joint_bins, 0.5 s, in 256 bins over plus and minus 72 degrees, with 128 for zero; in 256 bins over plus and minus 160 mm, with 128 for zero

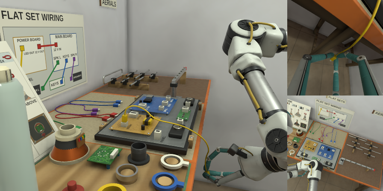R joints 115 -13 -120 101 -120 104 40, 554 44 621, 67 -42 -61, -32 -91 26, 7, tips 0 -10 200, 7 6 199, -7 8 200. Torso joints 115. Base. Camera 539 671 1042, 32 -90 -29, -94 -34 1

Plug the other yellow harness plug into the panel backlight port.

155 124 143 147 145 130 131 6 128 129 128 127 125 128 129 124 126 129 128 128 128
